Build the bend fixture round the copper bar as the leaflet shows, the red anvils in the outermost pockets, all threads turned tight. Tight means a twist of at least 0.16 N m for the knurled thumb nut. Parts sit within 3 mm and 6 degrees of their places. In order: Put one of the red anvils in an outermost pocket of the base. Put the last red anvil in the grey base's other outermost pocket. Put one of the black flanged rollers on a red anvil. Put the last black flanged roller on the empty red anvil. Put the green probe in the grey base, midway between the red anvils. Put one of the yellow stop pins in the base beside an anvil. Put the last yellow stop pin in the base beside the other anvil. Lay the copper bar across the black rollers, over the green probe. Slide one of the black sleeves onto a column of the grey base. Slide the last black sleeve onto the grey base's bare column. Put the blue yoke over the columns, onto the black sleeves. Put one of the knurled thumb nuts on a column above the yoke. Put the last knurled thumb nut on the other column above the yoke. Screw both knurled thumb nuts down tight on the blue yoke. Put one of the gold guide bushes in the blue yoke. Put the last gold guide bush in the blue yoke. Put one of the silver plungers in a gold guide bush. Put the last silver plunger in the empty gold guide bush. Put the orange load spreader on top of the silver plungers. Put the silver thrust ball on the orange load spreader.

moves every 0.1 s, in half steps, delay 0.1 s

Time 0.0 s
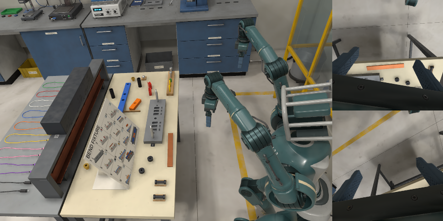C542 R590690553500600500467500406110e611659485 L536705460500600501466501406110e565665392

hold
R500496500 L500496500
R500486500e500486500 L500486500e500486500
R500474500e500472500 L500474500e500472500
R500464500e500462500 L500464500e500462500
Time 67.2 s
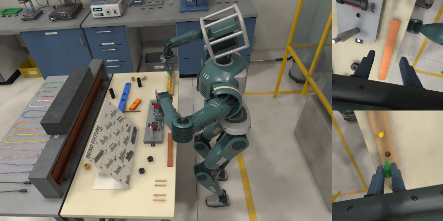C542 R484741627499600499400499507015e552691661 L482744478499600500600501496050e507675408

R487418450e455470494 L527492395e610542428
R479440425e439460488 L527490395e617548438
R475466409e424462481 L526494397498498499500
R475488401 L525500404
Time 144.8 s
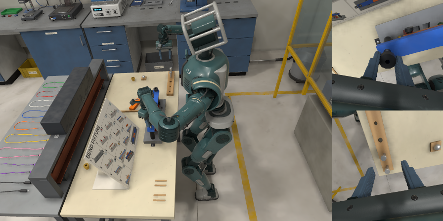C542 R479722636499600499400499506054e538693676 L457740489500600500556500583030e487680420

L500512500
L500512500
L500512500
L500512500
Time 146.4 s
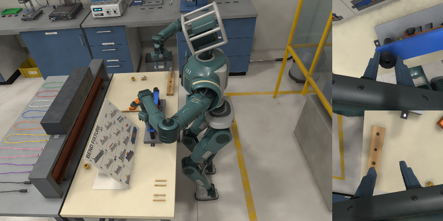C542 R470726604500600500410500456048e509675668 L457744489500600500556500583030e487681420

R478508424497466500500e426466454
R479508422497464500500
R479508422499464502500
R478512424499464502500
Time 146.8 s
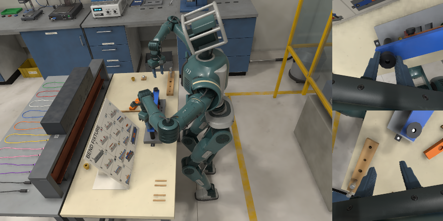C542 R466728586500600499425500434048e492669657 L457744489500600500556500583030e487681420

R479514425500464500500
R481518429500468500500e442492439
R484520447497476500500e460498454
R490520471497486500500
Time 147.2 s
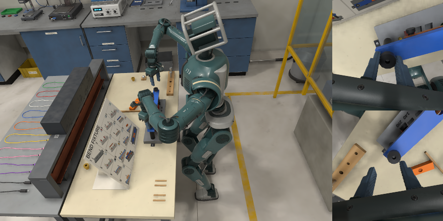C542 R462732572500600499443500418048e479668645 L457744489500600500556500583030e487681420

R497512487
hold
R500500500500500500500
hold
R499502502
R499508502
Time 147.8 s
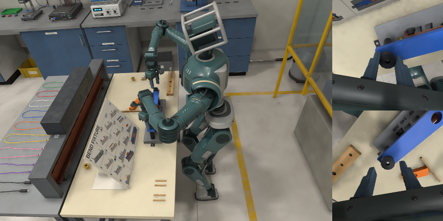C542 R461734570500600499445499416048e478668643 L457744489500600500556500583030e487681420

R500516500
R500530500
R500540500
R500534500
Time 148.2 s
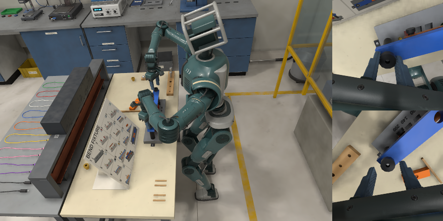C542 R461739570500600499445499417048e477672643 L457744489500600500556500583030e487681420

R500522500
hold
hold
R500500500
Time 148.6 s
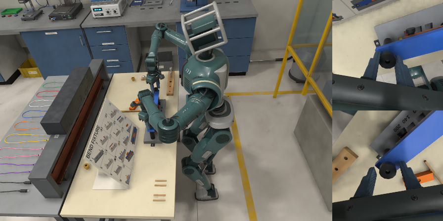C542 R461743570500600499445499417048e476673643 L457744489500600500556500583030e487681420

R500500500502500501460
R500500500502500501460
R500500500500500500460
R500500500500500500466
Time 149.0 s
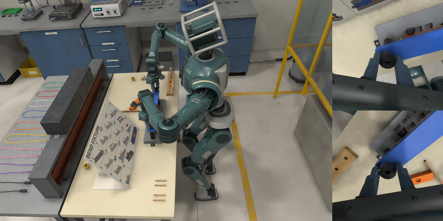C542 R461743570500600499445499417029e476673643 L457744489500600500556500583030e487681420

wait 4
R500502500
hold
hold
R499502502500544500500 L500502500500538500500
R499502502500586500500e503488497 L500502500500576500500
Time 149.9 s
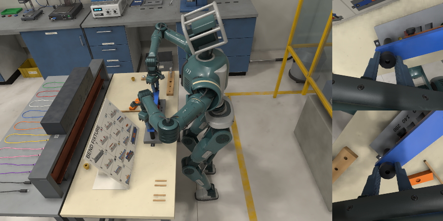C542 R461743570500600499435499424029e476673643 L457744489500600500565500576029e487681420

R499502502500602500500 L500502500500588500500
R499502502500604500500 L500502500500588500500e501500498
R499502502500604500500 L500502500500588500500
R499502502501602498500e502484494 L500502500500590500500
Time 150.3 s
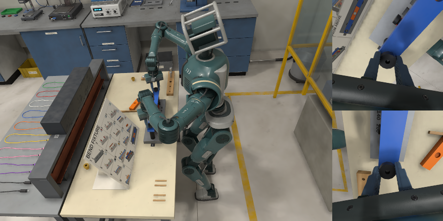C542 R461743570500600499400500491029e476670642 L457744489499600500598501519029e487681420

R499502502501602498500 L500502500500592500500
R499502502501604498500 L500502500500590500500
R499502502501604498500 L500502500498588499500e499496502
R499502502501604498500 L500502500498590499500
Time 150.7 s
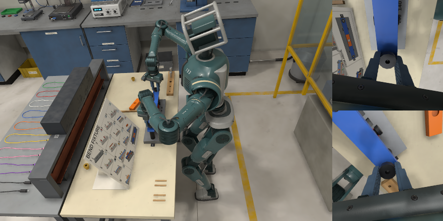C542 R461743570500600498423501564029e477667641 L457744489499600500588501452029e487682420

R499502502501602498500e504480493 L500502500500590500500
R499502502501602498500 L500502500498590499500
R499502502501604498500 L500502500498590499500
R499502502501604498500 L500502500500590500500
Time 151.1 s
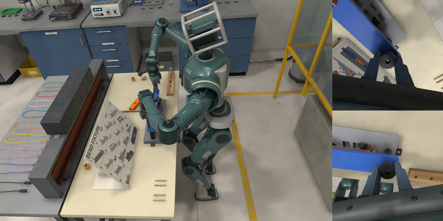C542 R461743570500600498489502599029e478663640 L457744489499600501538501408029e487683420

R499502502501604498500e503480490 L500502500498590499500e499498502
R499502502501602498500 L500502500498590499500
R497502503501602498500 L500502500500590500500
R497502503501602498500e503480490 L500502500498590499500
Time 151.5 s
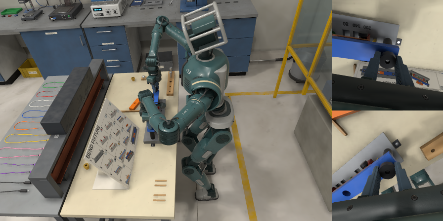C542 R461743569499600498562502579029e479659638 L457744489499600501471501404029e487683419

R497502503501604498500 L500502500498590499500
R499502504500600497500 L500502500500586500500
R499502504500580497500 L500502500500570500500e499496504
R499502504501556498500e503484490 L500502500498548499500
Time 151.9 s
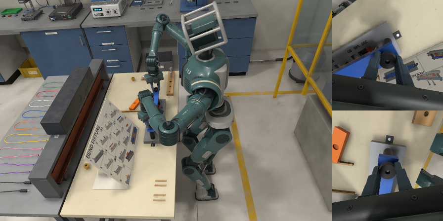C542 R461743569499600498598501520029e480656636 L457744489500600501421500439029e487683419

R499502504501528498500 L500502500500524500500
R499502504501510498500 L500502500500508500500
hold
hold
